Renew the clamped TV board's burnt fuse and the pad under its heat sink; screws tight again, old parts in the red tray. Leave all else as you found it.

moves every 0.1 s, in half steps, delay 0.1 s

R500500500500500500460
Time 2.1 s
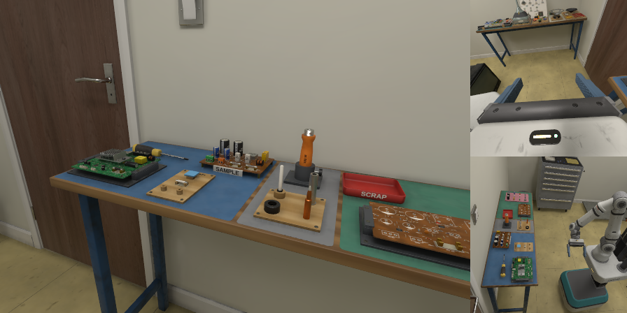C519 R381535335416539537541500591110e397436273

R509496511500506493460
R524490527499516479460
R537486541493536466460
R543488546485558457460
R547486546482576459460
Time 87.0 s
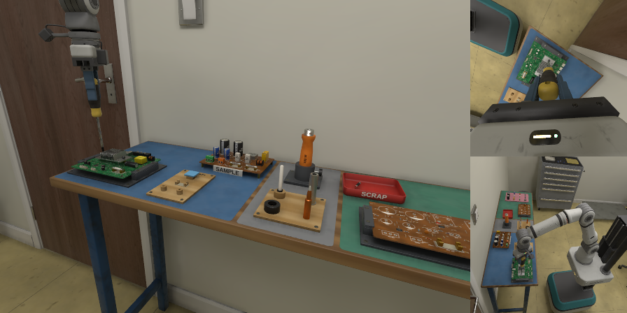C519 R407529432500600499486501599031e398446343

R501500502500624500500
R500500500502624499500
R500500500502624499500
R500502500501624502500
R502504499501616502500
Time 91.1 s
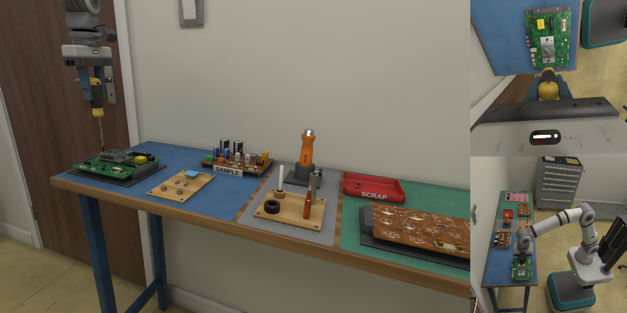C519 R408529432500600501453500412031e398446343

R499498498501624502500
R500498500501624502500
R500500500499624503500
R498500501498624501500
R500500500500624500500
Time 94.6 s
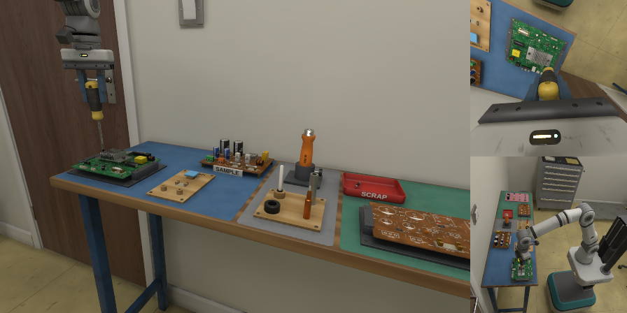C519 R407531432500600501402500482031e398446343

R502504499500374500500
R502504499500374500500
R500504500499374498500
R500504500501374497500
R500504500499382498500
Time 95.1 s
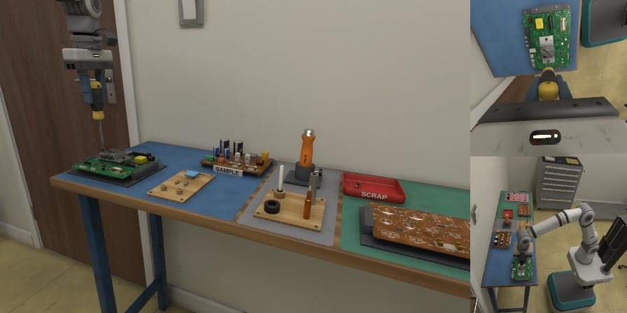C519 R408531432499600500471500404031e398447343

R501504502500422500500
hold
R500504500
hold
R500502500500498500500
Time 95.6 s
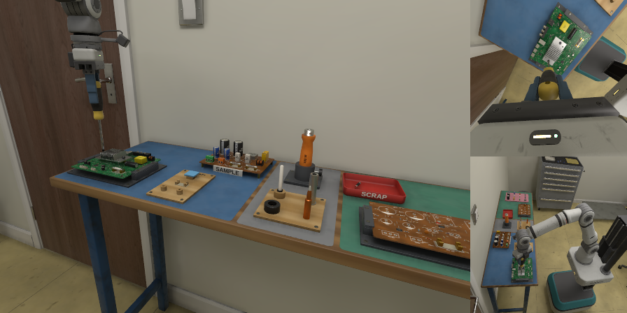C519 R408531432499600500526500403031e398447344

R500494500
R500484500500506500500
R499484498500548500500
R499490498500594500500
R500498500500618500500
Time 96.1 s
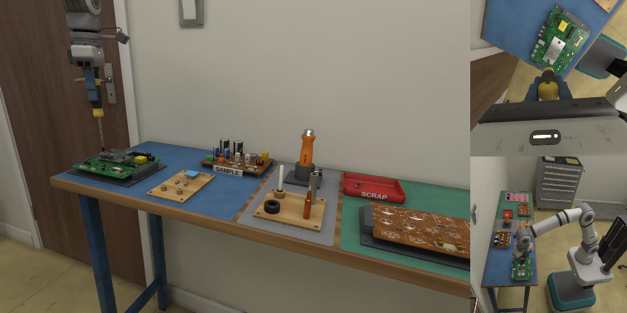C519 R408529432499600500514500401031e398446343

R500500500500622500500
R499500498500624500500
R499498498500624500500
R500498500500624500500
R500498500500624500500
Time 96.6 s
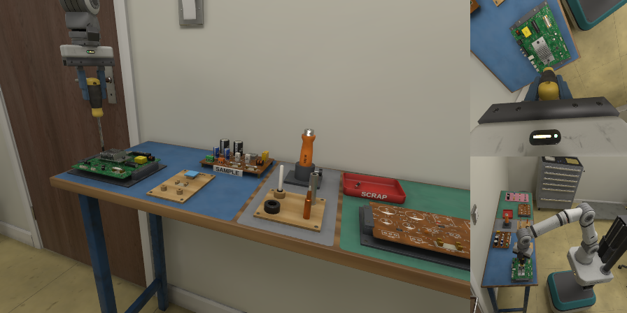C519 R408529432500600500420500440031e398446343

R500500500501624502500
R499500498501624502500
R499498498500624500500
R498498501500624500500
R498500501500624500500
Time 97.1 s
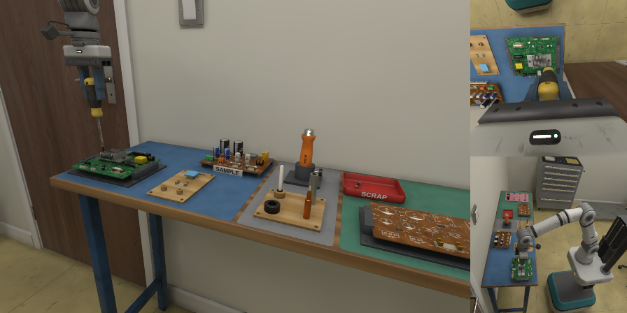C519 R407529432500600500410500544031e398446343

R500500500501624502500
R500500500501622502500
R501498502500622500500
R501498502500624500500
R500500500500624500500
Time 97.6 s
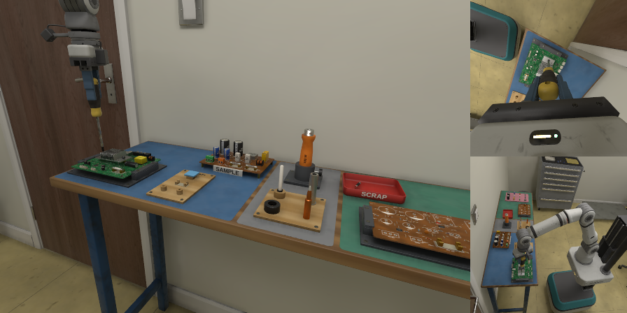C519 R407529432501600500497500600031e398446343

R502500499501624502500
R502500499501624502500
R500502500500624500500
R500504500500616500500
R500510500500576500500
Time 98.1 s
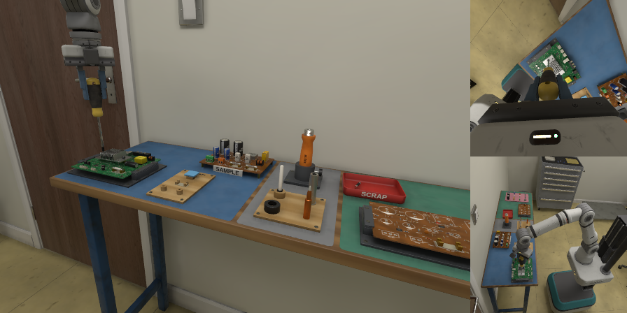C519 R408530432500600500588500548031e398447343

R500514500500524500500
R500512500500456500500
R500506500500406500500
R499504498500382500500
R499504498499376498500
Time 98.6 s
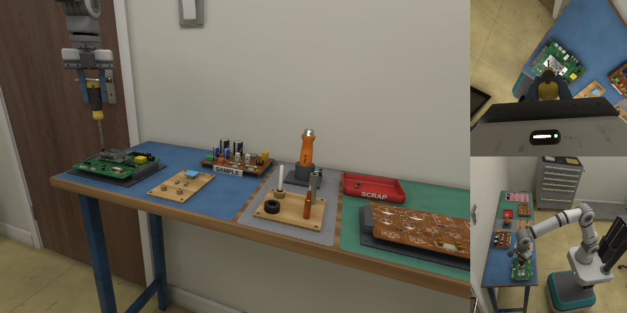C519 R408531432500600500588500547031e398447344

R499504498499374498500
R500504500499374498500
R500504500499374498500
R499504498499374498500
R501504497499374498500
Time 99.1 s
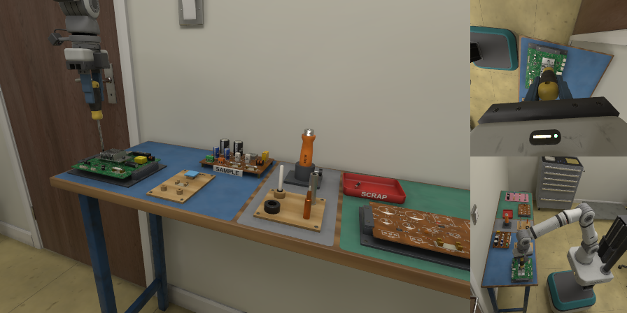C519 R407531432501600500500500600031e398447344

R502504499500374500500
R502504499499374498500
R502504499499374498500
R502504499499374498500
R502504499499374498500
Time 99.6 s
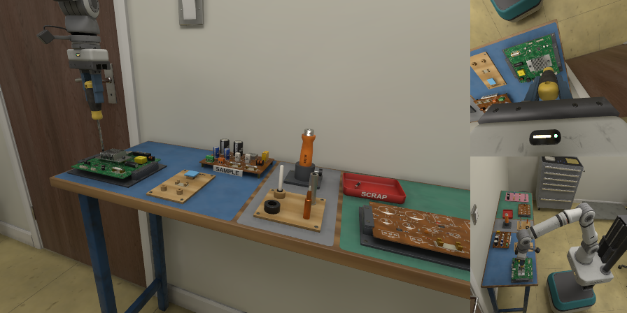C519 R407531432500600501411500546031e398446343

R502504499499374498500
R502504499499374498500
R502504499499374498500
R500504500499374498500
R500504500499374498500
